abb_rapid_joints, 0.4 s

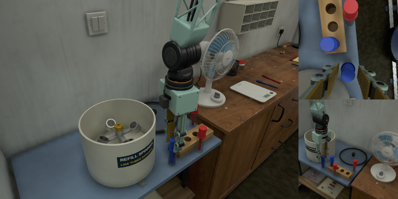R joints 1 40 124 0 16 103, 655 -8 124, 0 0 -100, -97 25 0, 48. Torso joints 163. Camera 263 418 658, 67 -53 -52, -62 -79 0
MoveAbsJ [0.8,39.8,123.9,0.4,16.4,103.2], vmax, fine, tool0;
g_MoveTo 47.9;
Set_torso [163.3];

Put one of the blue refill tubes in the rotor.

MoveAbsJ [0.8,39.8,124.0,0.4,16.2,103.2], vmax, fine, tool0;
g_MoveTo 7.9;
